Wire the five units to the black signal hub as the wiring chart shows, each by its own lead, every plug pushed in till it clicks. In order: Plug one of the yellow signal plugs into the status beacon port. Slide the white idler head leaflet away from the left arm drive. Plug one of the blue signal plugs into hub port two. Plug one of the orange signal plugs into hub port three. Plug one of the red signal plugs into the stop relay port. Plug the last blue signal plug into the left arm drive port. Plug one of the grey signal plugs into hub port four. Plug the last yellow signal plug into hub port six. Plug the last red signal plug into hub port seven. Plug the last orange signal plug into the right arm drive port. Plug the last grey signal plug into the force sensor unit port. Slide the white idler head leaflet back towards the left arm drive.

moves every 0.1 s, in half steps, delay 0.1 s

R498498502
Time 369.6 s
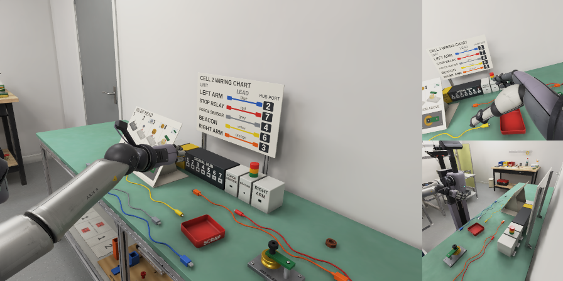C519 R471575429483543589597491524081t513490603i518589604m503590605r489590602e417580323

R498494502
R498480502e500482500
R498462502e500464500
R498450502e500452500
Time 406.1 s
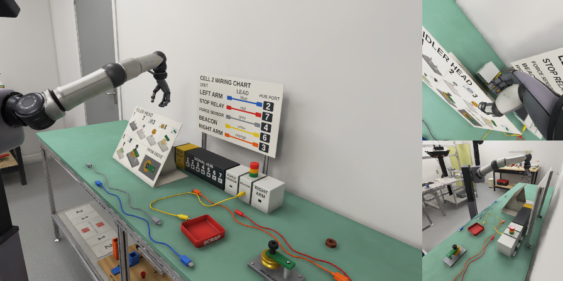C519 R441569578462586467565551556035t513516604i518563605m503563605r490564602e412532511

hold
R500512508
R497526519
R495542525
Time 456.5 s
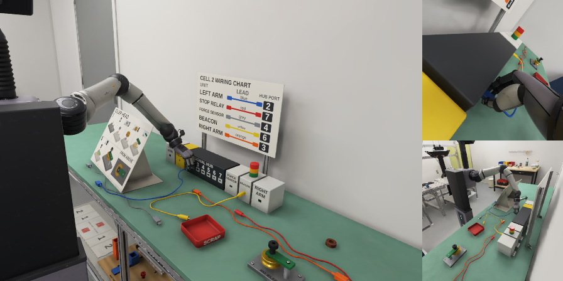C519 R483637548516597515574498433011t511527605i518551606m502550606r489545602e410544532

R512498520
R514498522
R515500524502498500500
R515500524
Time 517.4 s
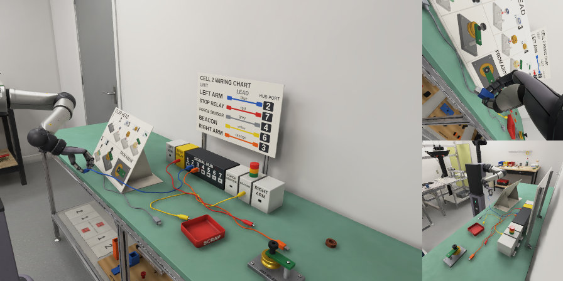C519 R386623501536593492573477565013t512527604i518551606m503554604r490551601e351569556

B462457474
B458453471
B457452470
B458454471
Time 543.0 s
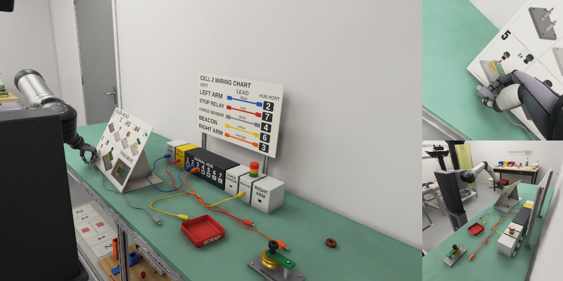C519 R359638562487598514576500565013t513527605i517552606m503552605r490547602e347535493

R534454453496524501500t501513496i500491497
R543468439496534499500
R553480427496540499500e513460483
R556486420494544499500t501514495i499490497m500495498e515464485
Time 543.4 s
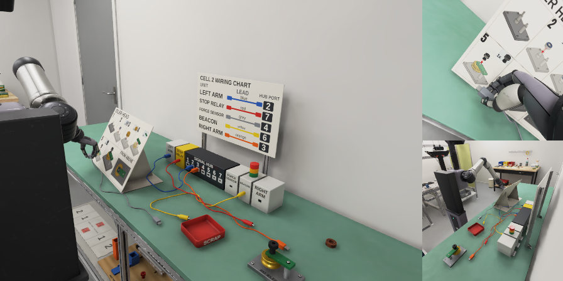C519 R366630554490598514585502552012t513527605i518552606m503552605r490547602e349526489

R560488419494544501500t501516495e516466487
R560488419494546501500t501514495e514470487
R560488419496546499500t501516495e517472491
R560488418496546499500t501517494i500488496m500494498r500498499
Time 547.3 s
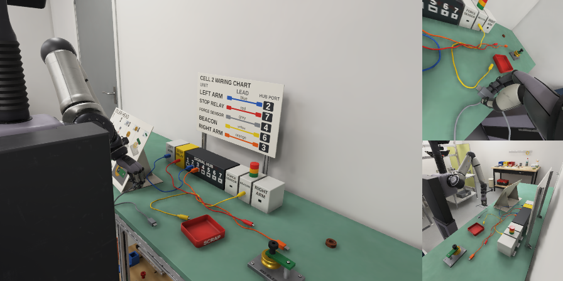C519 R438624475503599511590503457012t513527605i518551606m504552605r490546602e391513457

hold
hold
hold
hold
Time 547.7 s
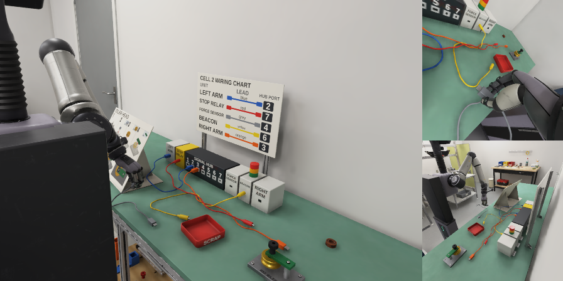C519 R438624476503599511590502457012t513527605i518551606m504552605r490546602e391513457

hold
hold
hold
hold
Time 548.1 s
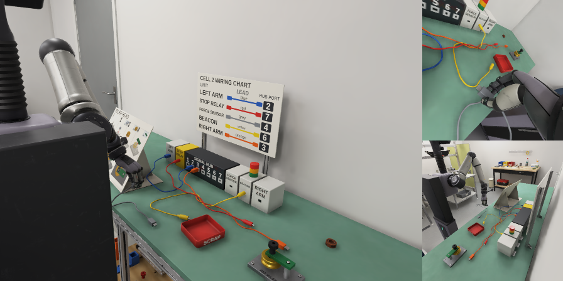C519 R438624476503599511590502457012t513527605i518551606m504552605r490546602e391513457

hold
hold
R511498504502502498500
R525498514504506497500
R548498528507512495500
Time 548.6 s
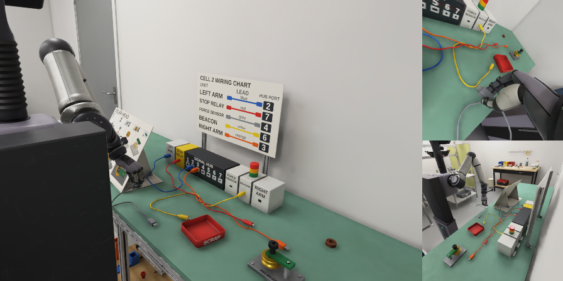C519 R439624476504599512590502456012t513527605i518551606m504552605r490546602e391514458

R566498538511518494500
R583496550515522491500
R594496556519524490500t501515495i499490497m500495499
R599496559521524490500t501517494i499489496m500495498e550526550
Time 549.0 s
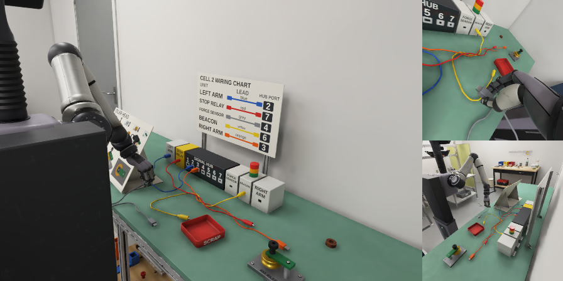C519 R449624483508598516586502448012t513527605i518551606m504552605r490546602e395516463

R601496560521524490500t501519494i499488496m500494498r500498499
R601496560521524492500
R601496558521524492500
R592496554519524494500t501519493
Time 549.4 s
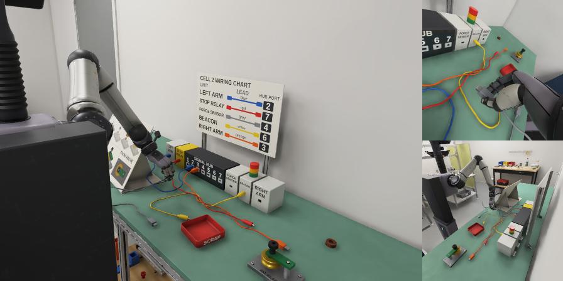C519 R469623495517595527576505435012t513527605i517552606m504551605r490546602e407522474

R582496546517520495500
R562496535513514495500
R541496523509510496500
R520496510
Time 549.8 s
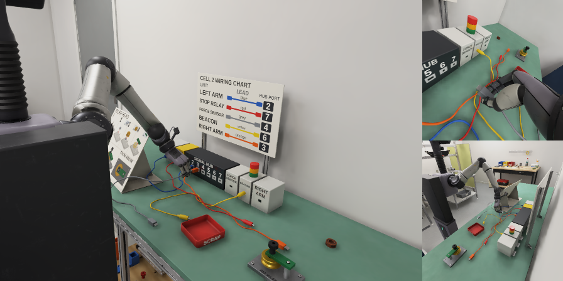C519 R482623503523592533569509428012t513527605i517552606m504551606r490546602e414525477

Rt500514495i500490497m500495498r500499500
hold
hold
hold
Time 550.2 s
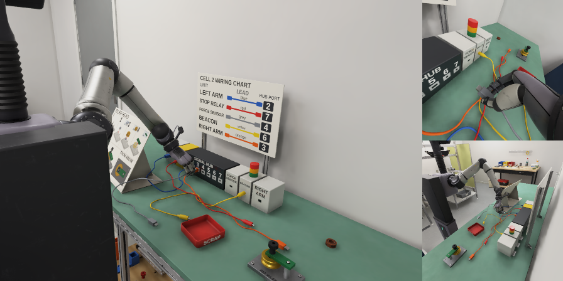C519 R485623505524591534567510426012t513527605i517552606m503551605r489546602e416526478

hold
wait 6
R504500520496498501500
R508504543489496504500e537512511
R514508575481494508500e561528519
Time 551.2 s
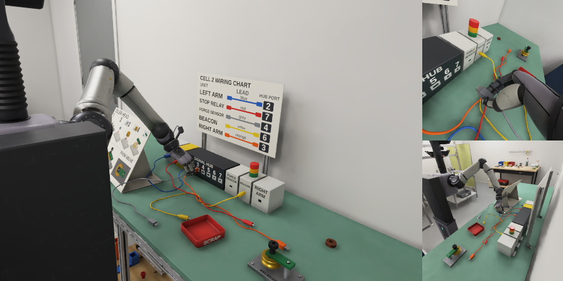C519 R486623508523592532568508427012t513527605i517552606m503551605r489546602e418527479

R518510596475492509500e574546525
R520512604473490509500t501516495i500489497
R518516598475492509500t501518494i500488496m500494498r500498499
R516526572483494507500t501519493
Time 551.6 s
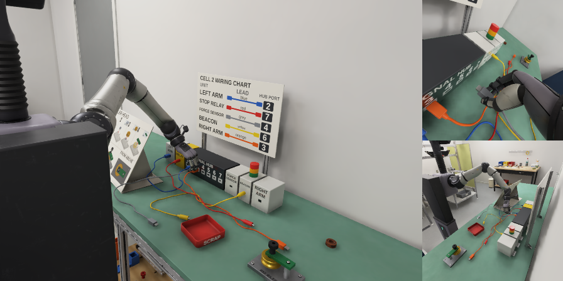C519 R489626525517597518571501429012t513527605i518551606m503551605r489546602e430537483

R512536544491496504500i499488495
R508544523
R506546511
R505540505t500514495i499491497m501495498r501499500
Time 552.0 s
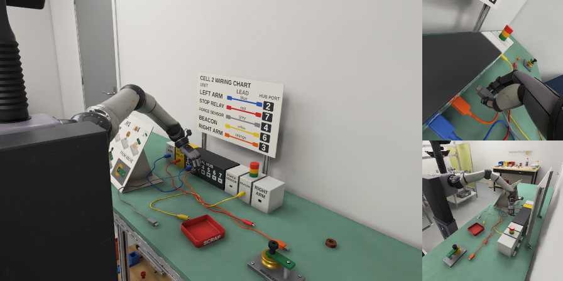C519 R491632531515598513572499431012t513527605i518551606m503551606r489546602e435547486

R504530501
R502516500
R500506498
hold
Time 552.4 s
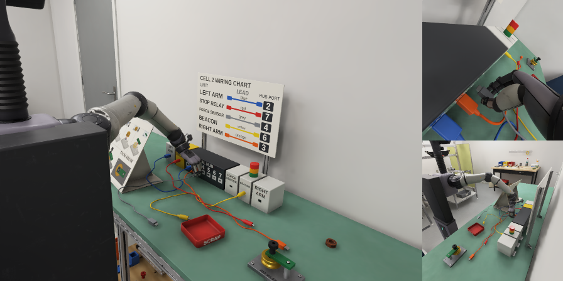C519 R492638531515598514572499431012t513526605i517551606m504551606r490546602e436553486

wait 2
R502496500
R505496503500498500500
R507496505
R507498505
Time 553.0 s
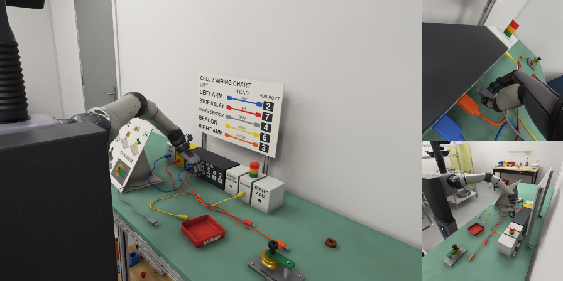C519 R492638532515598514572499431012t513526605i517551606m504551606r490546602e437554486

R507498505
R507498503
R505498503
R505498503
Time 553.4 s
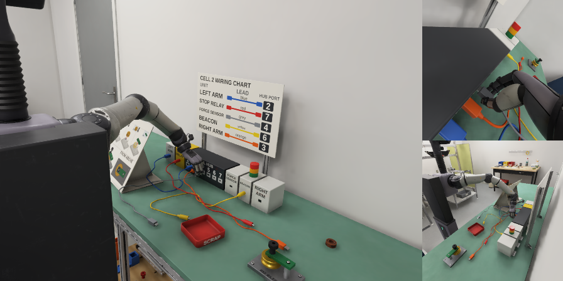C519 R493638533515598514573499431012t513526605i517551606m504551606r490546602e438556486

R505498503
R505498503t501516495i500490497
R505498505t502518494i500489496r500498499
R500498498500500500500t502520494i500488496m500494498
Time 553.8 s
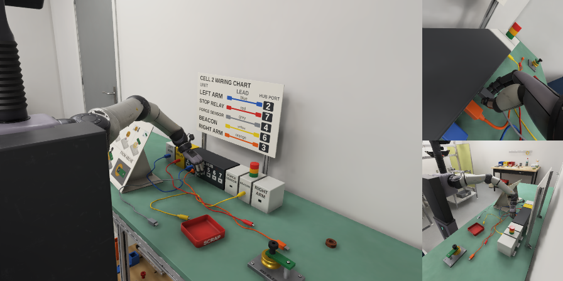C519 R494638533515598514572499431012t512526605i517551606m504551606r490546602e439557486

R498498498
Rt502520493
hold
hold
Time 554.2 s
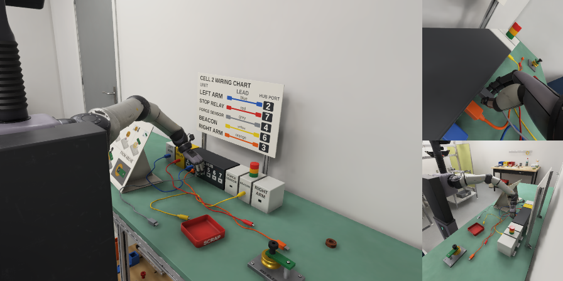C519 R494638533514598513572499431012t513527605i518551606m503551606r490546602e438556486

hold
R500498500502498500500
R495498497
R493498493504498497500
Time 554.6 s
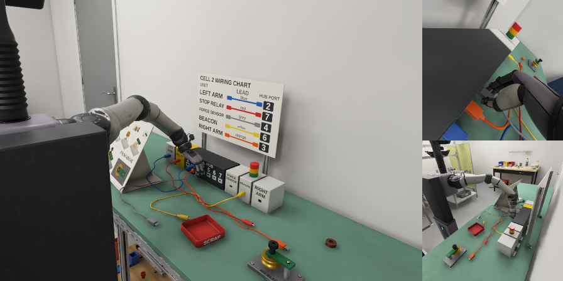C519 R494638533514598514573499431012t513527605i518551606m503551606r490546602e438556486

R491496494
R491494496t501515495i499490497m500495498r500499500
R493494497500500500500
R497496496
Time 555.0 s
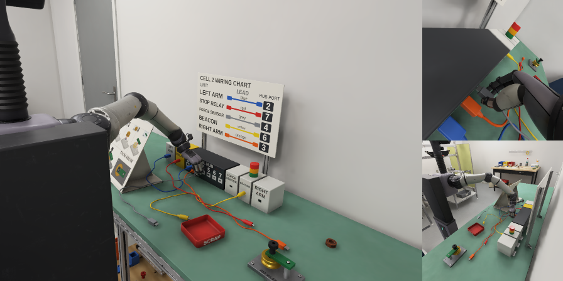C519 R492637533515598515573499432012t513527605i518551606m503551606r490546602e436554486

Rr500498499
hold
hold
hold
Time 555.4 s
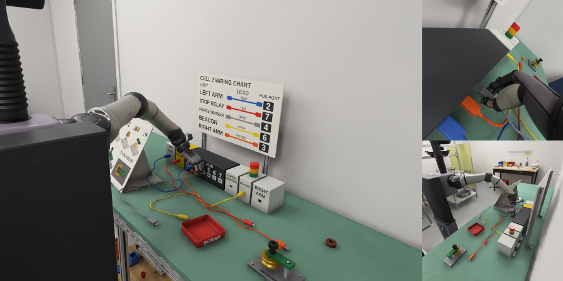C519 R493637533515598515573499432012t513527605i518551606m503551606r489545602e436554486

hold
hold
R497498496
hold
hold
R500496498
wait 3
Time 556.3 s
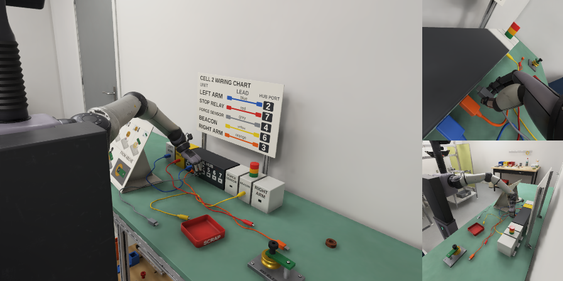C519 R492637532515598515573499432012t513527605i518551606m503551606r489545602e436553486

R500498498502498498500
R502496500503494495500
R502496502
R504498501
R504498501
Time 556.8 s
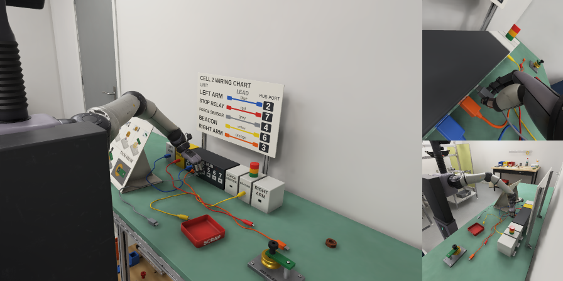C519 R493637533517597517575498434012t513527605i518551606m503551606r489545602e435553486

R504498501
R505498503t501517495
R507500505t501519494i499488496m500494498
R500498498t502520493
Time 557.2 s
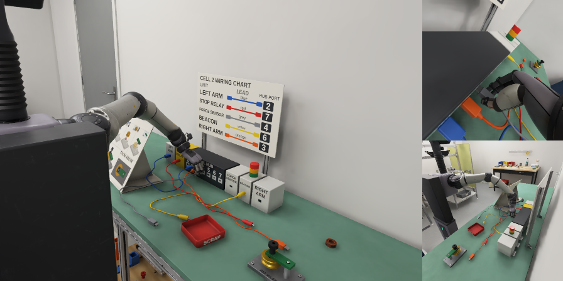C519 R493637533517597517575498434012t512526605i517551606m503551606r489545602e436554486

Ri500487496
Rt503521493
Rm501494497
hold
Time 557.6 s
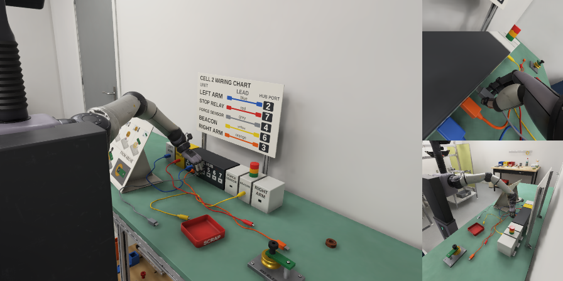C519 R493637533517597517575498434012t512526605i518551606m503551606r489545602e436553486

R500500500
R500500500
R498500498502500498500
R495502497
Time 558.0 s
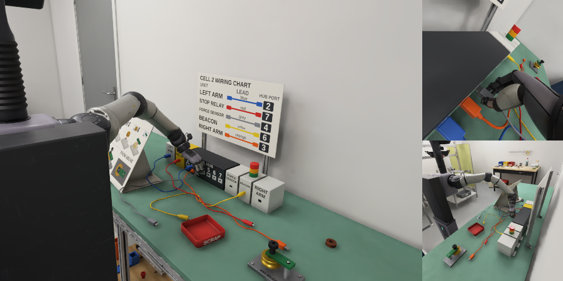C519 R493637533517597517575498434012t513526605i518551606m503550606r489545602e435553486

R495504495
R497504493t501516495i499490496m500495498
hold
hold
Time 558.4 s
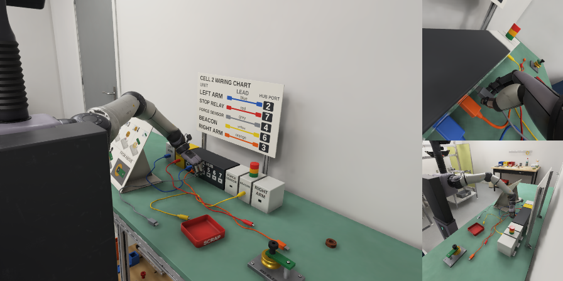C519 R493638532518597517575498434012t513526605i518551606m503550606r489545602e434553487

R497498496
hold
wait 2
R502496500498504502500
R504496501495506507500
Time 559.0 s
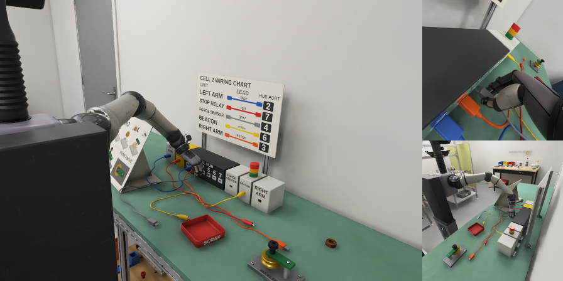C519 R493638532518597517575498433012t513526605i518551606m503550606r489545602e434553487

R506498501495506507500
R506498501
R504498501
R502496502
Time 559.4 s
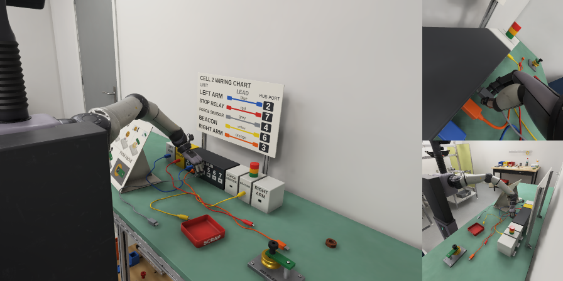C519 R494638533515598514573499431012t513526605i518551606m503551606r489545602e437555486

R505498503
R505498503t501517495
R507498505t501519494i499489496m500494498
R507498505t502521493i499488496
